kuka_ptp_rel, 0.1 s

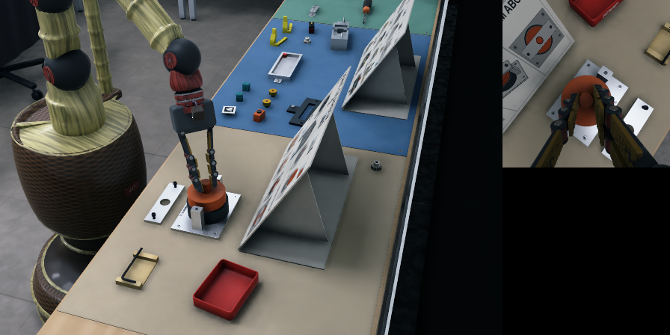R joints 13 1 28 94 -17 36 -142, 626 -184 98, 31 -25 -92, -63 -77 0, 23. Torso joints 23. Base. Camera 1272 -1043 933, -42 68 -60, 86 51 -2

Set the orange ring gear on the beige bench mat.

PTP_REL {A1 -0.03, A2 -0.15, A3 -0.42, A4 -0.22, A5 0.28, A6 0.79, A7 -0.33}
GRIP(16.1)
